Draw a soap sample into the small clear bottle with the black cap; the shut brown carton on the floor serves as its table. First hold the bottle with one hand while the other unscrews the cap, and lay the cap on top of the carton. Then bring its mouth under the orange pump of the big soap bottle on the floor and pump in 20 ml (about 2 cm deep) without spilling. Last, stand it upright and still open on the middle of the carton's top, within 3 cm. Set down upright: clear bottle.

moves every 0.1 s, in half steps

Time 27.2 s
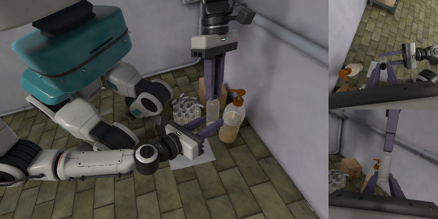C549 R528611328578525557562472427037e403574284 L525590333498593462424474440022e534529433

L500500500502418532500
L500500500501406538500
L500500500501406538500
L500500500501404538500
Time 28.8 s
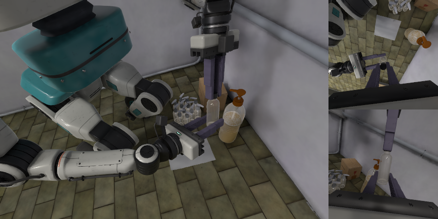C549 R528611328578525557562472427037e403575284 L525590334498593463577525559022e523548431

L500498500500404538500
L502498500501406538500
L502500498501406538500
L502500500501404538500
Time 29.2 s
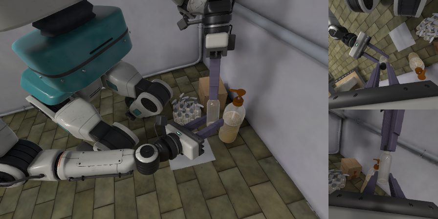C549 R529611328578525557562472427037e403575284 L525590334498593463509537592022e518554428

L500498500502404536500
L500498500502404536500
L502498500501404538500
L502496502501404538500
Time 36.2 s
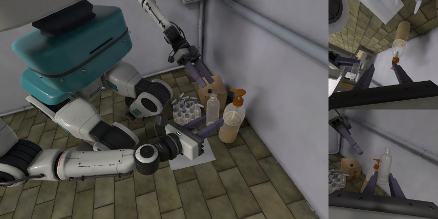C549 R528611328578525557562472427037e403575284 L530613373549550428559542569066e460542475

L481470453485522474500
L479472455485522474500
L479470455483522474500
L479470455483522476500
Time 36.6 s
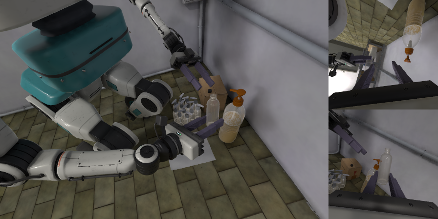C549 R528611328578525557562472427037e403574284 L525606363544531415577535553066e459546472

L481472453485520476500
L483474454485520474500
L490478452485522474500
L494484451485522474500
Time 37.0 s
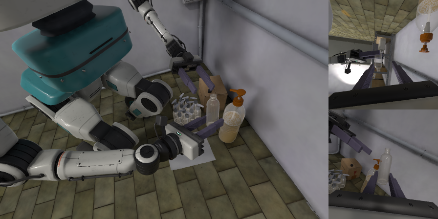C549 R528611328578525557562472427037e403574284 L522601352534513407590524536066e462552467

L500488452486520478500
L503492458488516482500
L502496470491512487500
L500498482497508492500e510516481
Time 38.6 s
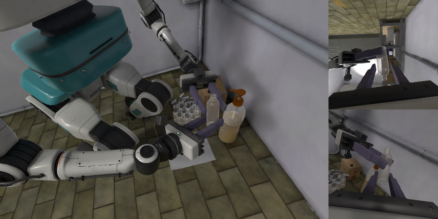C549 R528611328578525557562472427037e403575284 L526598326521499402597511520054e475566449

hold
L500500500500500500479
hold
hold
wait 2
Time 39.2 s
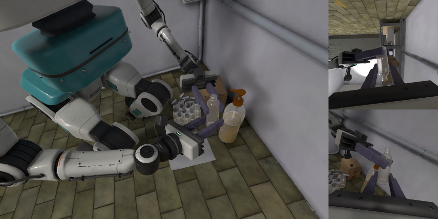C549 R528611328578525557562472427037e403575284 L525598326520499402597511520037e475566449

hold
hold
L502500500500498500495
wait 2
L500500500500500500500
R498500500500500500525
hold
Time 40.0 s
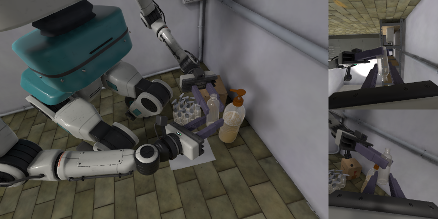C549 R528611328578525557563472427037e403574284 L525598326521499402597512520037e475566449

hold
hold
R500500500
L500500500
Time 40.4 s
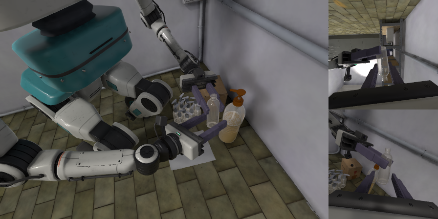C549 R528611328578525557563472427062e403574284 L526598326521499402597511521037e475566449

R500498500
R491496493
R480494486 L500500502
R467490474498500498500 L503504506504498500500
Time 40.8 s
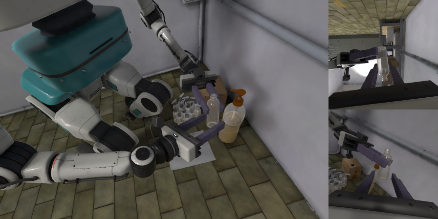C549 R525610326578525557562472427062e401574283 L526598327521499402597511521037e475566449

R460484467496500498500 L504510515508498503500
R466482468491498495500 L507520527515496506500
R479482471483496490500 L512530538521494507500
R496484481478496485500 L514536548527494507500
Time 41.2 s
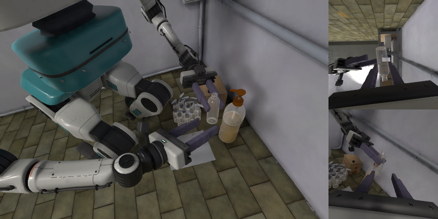C549 R519606319579526556562461432062e393572278 L528603333524513404596512526037e477562455

R511488489476494485500e506492481 L516538552529494509500
R512492497483496490500e514486463 L510526533519494506500
Re514478451 L503510510
Re514474449 L500500500500500500500
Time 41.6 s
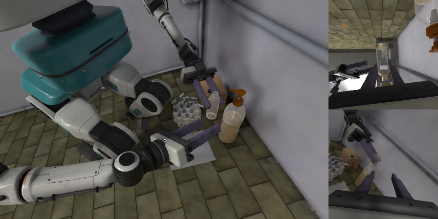C549 R521605319579527555560451437062e395569271 L530608339527525407594512530037e480556461

Re516474454 L500500500
Re517476460
Re516476464
Re516478470
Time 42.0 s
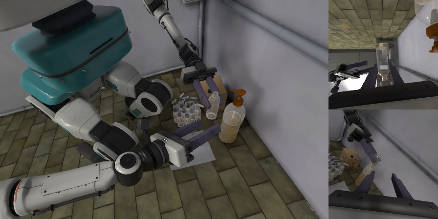C549 R521605319579527555560451437062e399563261 L530608339526525407595512530037e480556461

R504498500496498498540e517482476 L501504508504500500500
R515492506483496492540 L508522531518496504500
R526486517473494487540 L514538552527492509500
R536480533470494482540 L517542558531492512500
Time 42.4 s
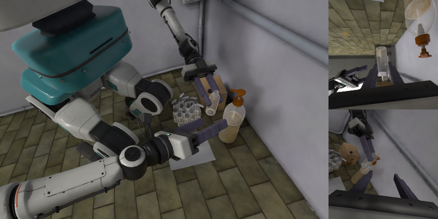C549 R525603321579529553558438447090e405559256 L532613347528539412593512535037e484551465

R543474547468494482540 L517542560533492510500
R546470556468494482527 L517542562533492510500
R546474556468494482500 L515542562533492510500
R545478562468494484500 L517542562533492510500
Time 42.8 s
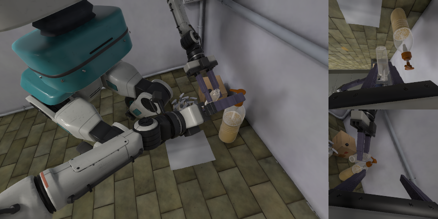C549 R535597334582530550550420467128e428548251 L535623361530561427590509544037e496540469

R545476562468494484500 L517540562533492510500
R545474560468494484500 L517540564533492512500
R547474562468494484500 L517540558531492510500
R549478564470494484500 L521540545525494507500
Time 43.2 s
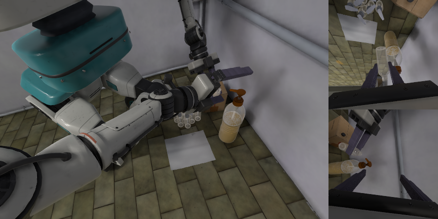C549 R546591347583531546539409490128e450538258 L539632374529578445586504551037e507531468

R553488563471494487500 L523538527519496506500
R559502561475494487500 L523532507
R561514560479496489500 L523526495504498502500
R556524553483498492500 L519518492
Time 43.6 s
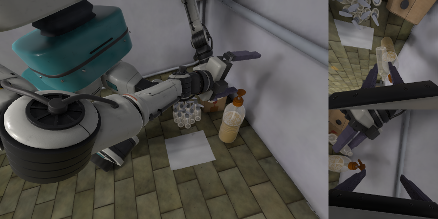C549 R559592360585531544530405508128e463535274 L545638375527583451585503553037e511533464

R549528542487498494500 L511510495502500500500
R535524528492498497500 L504504496
R520514516496500498500
R507506507
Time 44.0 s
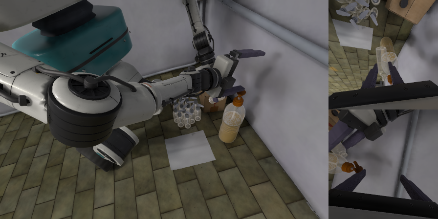C549 R565596366585531543527405514128e467539286 L546639375527583452585502552037e512534462

hold
R500502500
hold
hold
R500506500 L509500495
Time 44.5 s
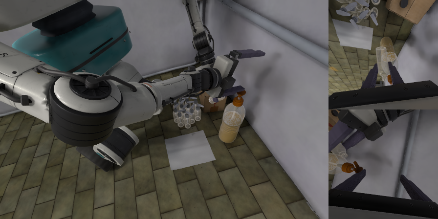C549 R566596366585531542527405514128e467539286 L546639375527583452585503552037e512534462

R500512500 L517500490
R500512500 L520500488
R500510500 L519498490
R500508500 L511500495
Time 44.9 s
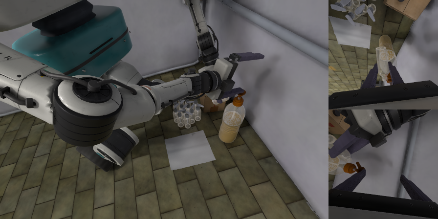C549 R566599366585531542527405514128e466541288 L550639372527583451585503552037e514535460

L504500498
hold
hold
R498514498
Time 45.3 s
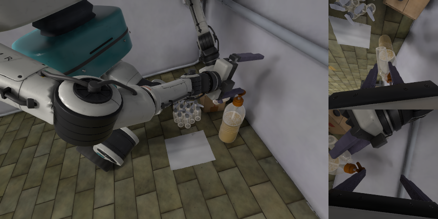C549 R566599366585531542527405514128e466541288 L550639372527583451585503552037e514535460

R496528496
R495538495
R493546493
R493546493
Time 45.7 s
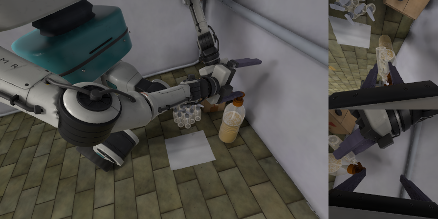C549 R565604366586529543526404513127e463546290 L550639372528583451585502552037e514535460

R493544493
R493538493
hold
hold
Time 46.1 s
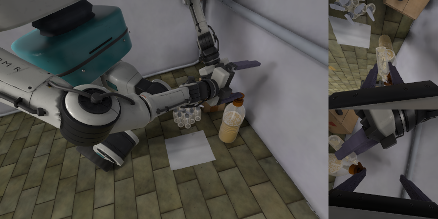C549 R565605366586528543525404512126e462548291 L550639372528583451585502552037e514535460

hold
hold
hold
hold
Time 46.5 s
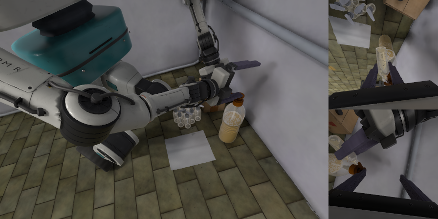C549 R565605366586528543525404512126e462548291 L550639372528583451585502552037e514535460

hold
hold
R496512496
R498494498
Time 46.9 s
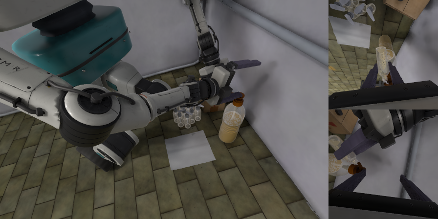C549 R565604366586529543526404513127e462547290 L550639372528583451585502552037e514535460

R500480500
R502478502
R502488502
R500500500
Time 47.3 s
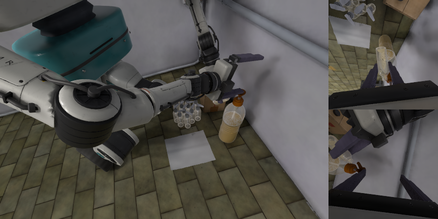C549 R566600366585531542527405514128e465543288 L550639372527583451585503552037e514535460

R498512498e500500502
R496524498
R495536495
R493544493
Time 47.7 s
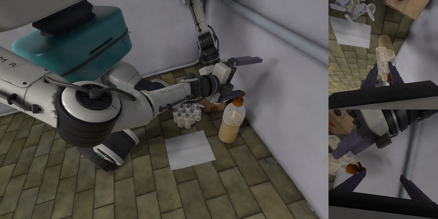C549 R565603366586529543526404513127e464545289 L550639372528583452585502552037e514535460

R493546493
R493544493
R493536493
R493528493
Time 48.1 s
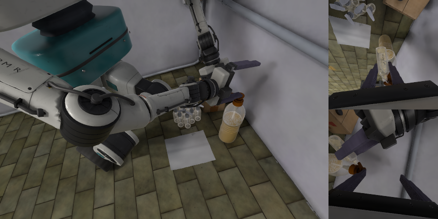C549 R565605366586528543525404513126e462548291 L550639372528583451585502552037e514535460

R496512496
R498494498
R500482500
R502478500
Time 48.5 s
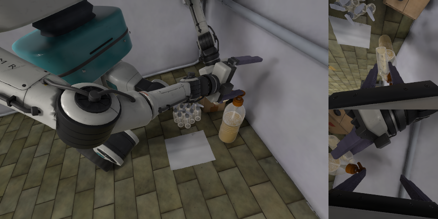C549 R565601366586529543526404513127e463545288 L550639372528583451585502552037e514535460

R502486500
hold
R498512500
R496524498
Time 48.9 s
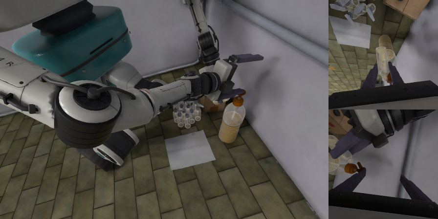C549 R565600366585530542527405514127e464544288 L550639372528583451585502552037e514535460

R495538495
R495544493e488520515
R493544493e490518513
R493542493e488518513
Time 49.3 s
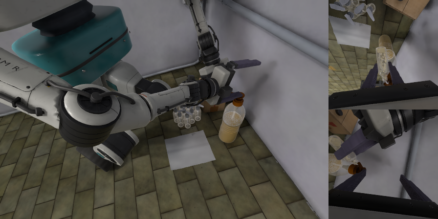C549 R565605366586529543525404513127e462547290 L550639372528583451585502552037e514535460

R493536493
R495528493
R496512496
R498494498
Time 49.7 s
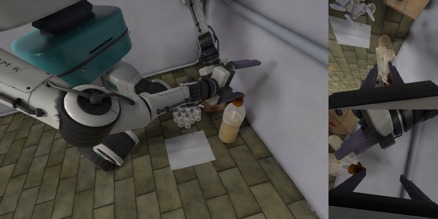C549 R565604366586529543526404513127e462548290 L550639372528583451585502552037e514535460

R500480500
R502478500
R502486500
hold
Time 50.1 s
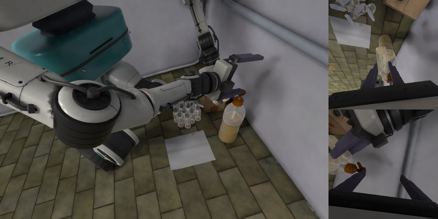C549 R566600366585531542527405514128e464543288 L550639372527583451585503552037e514535460

R498512500
R496524498
R495536495
R495544493
